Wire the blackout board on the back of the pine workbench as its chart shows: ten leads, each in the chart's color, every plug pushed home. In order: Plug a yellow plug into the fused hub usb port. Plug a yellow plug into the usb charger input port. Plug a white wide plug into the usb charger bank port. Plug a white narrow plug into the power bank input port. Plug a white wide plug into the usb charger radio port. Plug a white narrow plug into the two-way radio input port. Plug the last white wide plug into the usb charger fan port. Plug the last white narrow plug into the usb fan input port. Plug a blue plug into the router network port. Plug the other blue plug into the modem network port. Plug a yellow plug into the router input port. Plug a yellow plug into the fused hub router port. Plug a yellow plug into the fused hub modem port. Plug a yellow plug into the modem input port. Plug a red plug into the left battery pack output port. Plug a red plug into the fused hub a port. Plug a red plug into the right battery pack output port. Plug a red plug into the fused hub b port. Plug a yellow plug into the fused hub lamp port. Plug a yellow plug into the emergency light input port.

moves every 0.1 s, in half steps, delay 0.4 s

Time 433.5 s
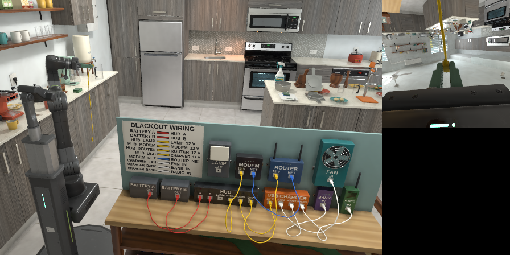C523 R336598716587518546453500588012e319624615

hold
hold
B498500500
B493500500
B484500500
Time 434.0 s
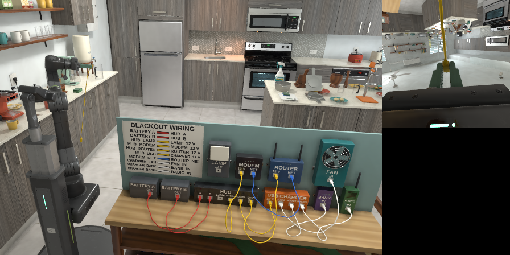C523 R336598715587518547452500588012e320624614

B474500499
B465501499
B457501499
B450501499
B444501498
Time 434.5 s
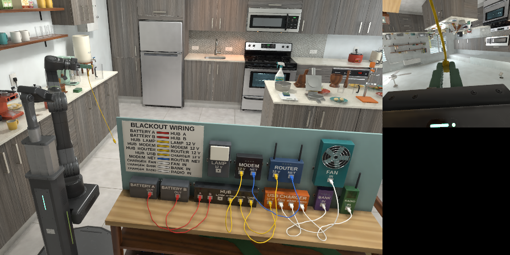C523 R336598712587518547453500588012e320624608

B439501498
B435501498
B432501498
B430501498
B429501498
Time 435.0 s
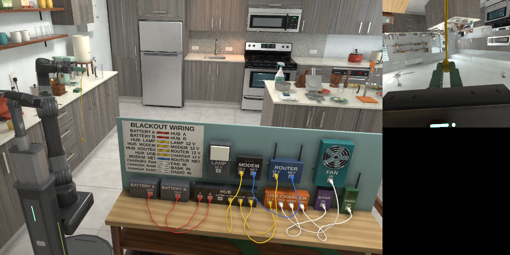C523 R333598686587518546453500588012e316624580

B430501498
B432501498
B435501498
B439501498
B445500499
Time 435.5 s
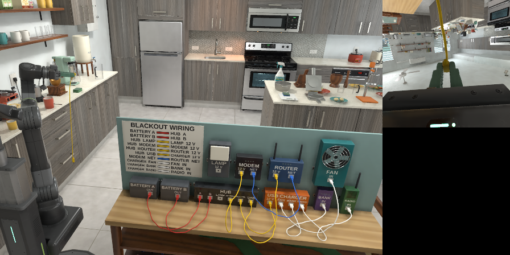C523 R330598652587518546454500589012e313624551

B451500499
B458501499
B466501499
B475500499
B484500499
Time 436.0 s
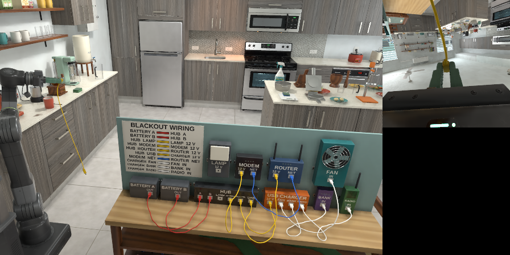C523 R326598615587518545454500589012e308624512

B493500500
B495497500
B490490500
B482481500
B474473500
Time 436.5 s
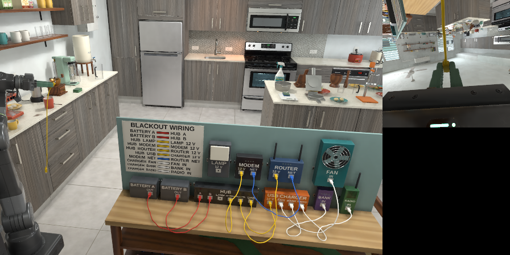C523 R325598601588518545454500589012e307624500

B466466500
B461461500
B457457500
B454454500
B453453500
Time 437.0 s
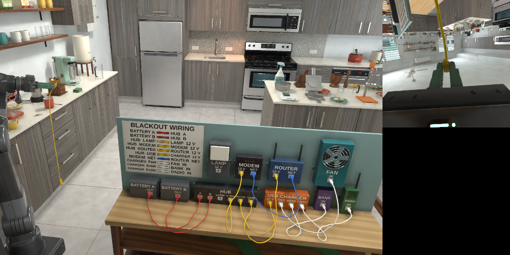C523 R332598592588518545455500589012e316624488

B454453500
B455455500
B458458500
B463463500
B469469500
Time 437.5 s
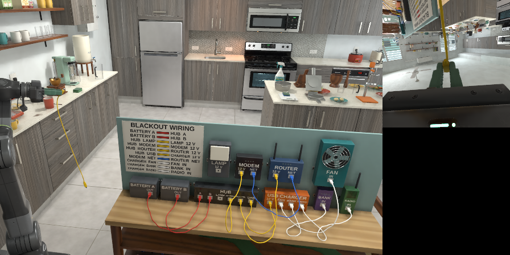C523 R353598565588518545454500589012e338624461

B475475500
B483483500
B491491500
B498494500
B500486500
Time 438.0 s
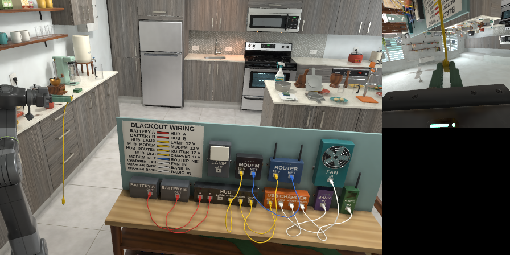C523 R370598544588518545454500589012e352624443

B500473500
B500459500
B500449500
B499441500
B499438499
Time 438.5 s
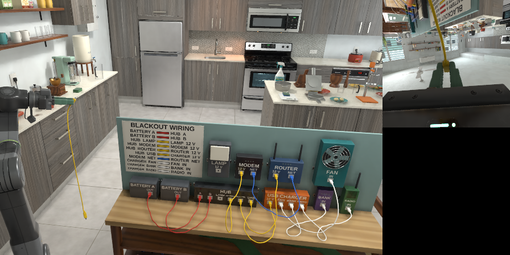C523 R375598539588517545454500589012e358624437

B499438499
B500442500
B500449500
B500459500
B500471500
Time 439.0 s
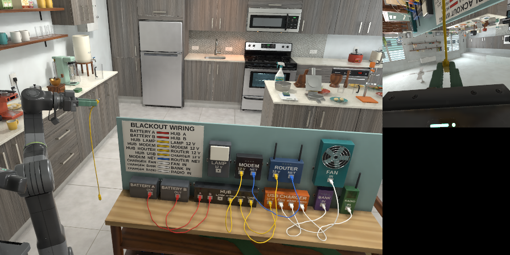C523 R407598534588518545455500589012e392624433

B500485500
hold
hold
hold
hold
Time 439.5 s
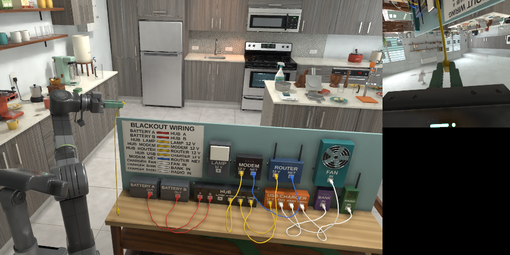C523 R430598532588518545455500589012e411624431

hold
hold
hold
hold
R501502504500502500500
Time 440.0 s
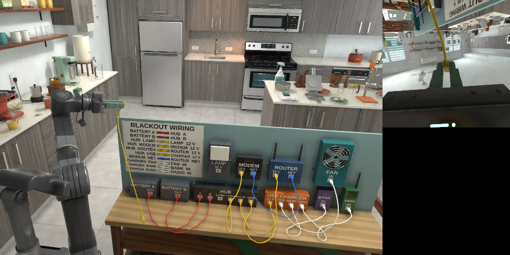C523 R429598532588518545455500589012e411624431

R501504512500504500500
R502508522500506500500
R504510528500510500500
R505514532500512500500
R504514534500512500500
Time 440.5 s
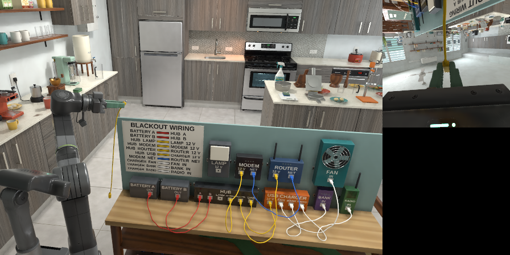C523 R429598532588518544455500589012e411624431

R504512534500510500500
R504514534500510500500
R505514532500512500500
R505514532499512498500
R505512532501512498500
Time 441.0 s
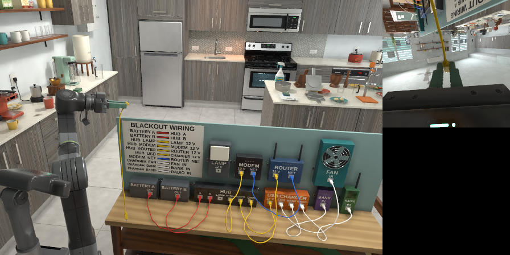C523 R430601540591518536463500593012e407624440

R508512527502510499500
R513512517500506500500
R521508506500504500500
R525508499
R526508497
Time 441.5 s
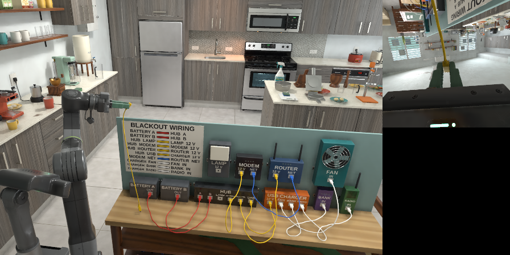C523 R432605550595517525474500597012e401624454

R527506494
R527506494
R527508494
R528508496
R528506496
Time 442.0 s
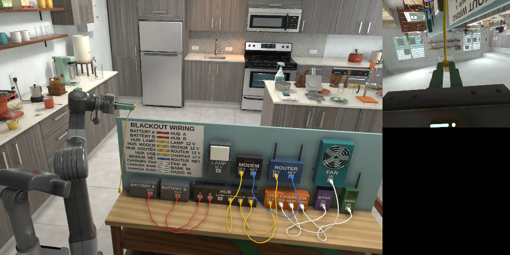C523 R437608551596517523477500597012e402624454

R530508495
R540516493501500502500
R554524493499498502500
R574536489498498507500
R585548485498498509500
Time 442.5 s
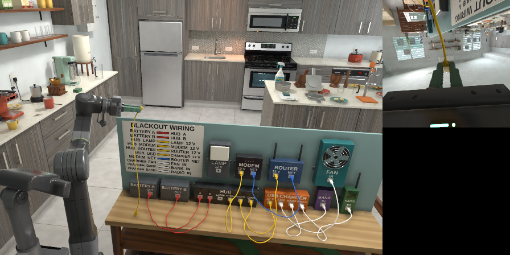C523 R445610550596517523477500597012e404624451

R592556486497496511500
R593558483496496514500
R593560483496496514500
R594560485498496513500
R594560485498496515500
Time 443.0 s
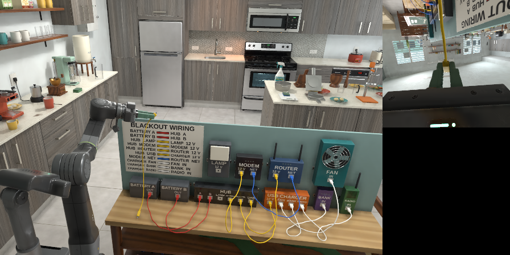C523 R463619548595522524475500597012e406624445

R594560485496496516500
R592560486496496514500
R592560486495496512500
R594562485496496514500
R594560485496496514500
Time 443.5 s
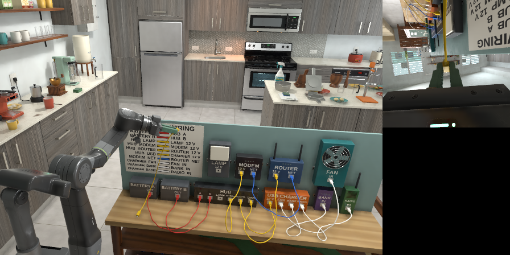C523 R486634544590534526472500596012e406624443

R592560486496496514500
R591560484495496512500
R590562486495494512500
R584564488494490514500
R565572494494482514500
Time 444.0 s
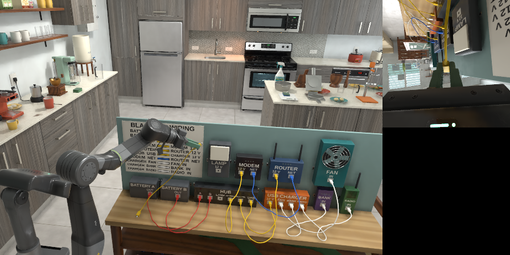C523 R514652540583547528468500595012e411624452

R543580498492472515500
R521590500490460517500
R506596505489452518500
R498600507488450516500
R496600509486448515500
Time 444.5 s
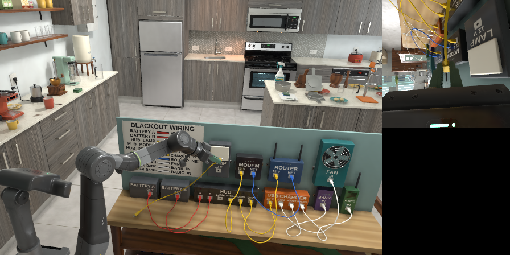C523 R535670538573559534458500591012e422626461

R498600507486446515500
R497598505483446513500
R497598503482448509500
R497600503481450508500
R499598502483452507500
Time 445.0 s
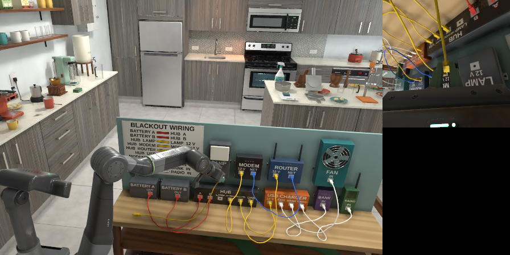C523 R537694539547572551426501568012e431629464

R500592506485458504500
R501576516488470503500
R501558525492482500500
R500534523
R501514516
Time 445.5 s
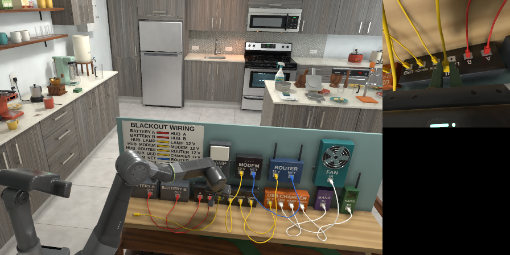C523 R537724540512584553403500523012e453640475

R500504506
hold
hold
hold
hold
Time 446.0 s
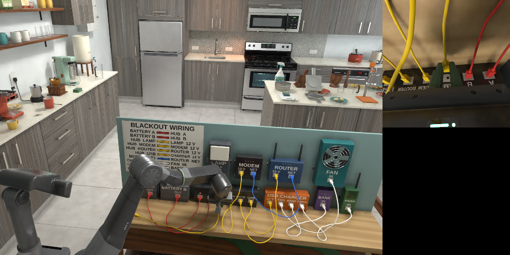C523 R538735546506587549401500511012e458645480

hold
R495494497
hold
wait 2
R501500516
R503500530498500501500
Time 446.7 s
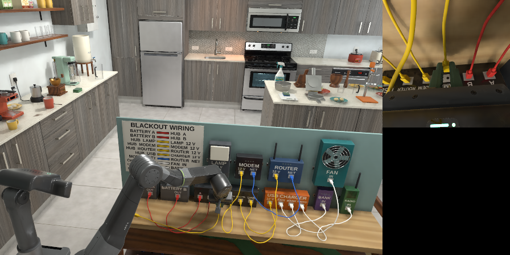C523 R538735546506587549401500511012e458645480

R504500534
R502498527
R502498520
R501498518
R501500516
R500500515
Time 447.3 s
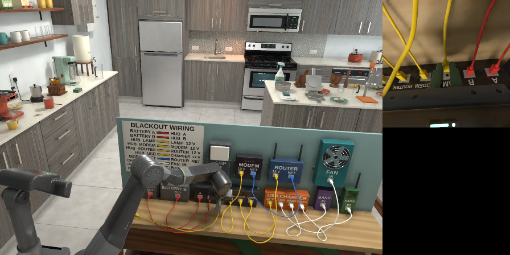C523 R539736552505587548401500511012e459647484

R501500516
R501502518
R501502516
hold
hold
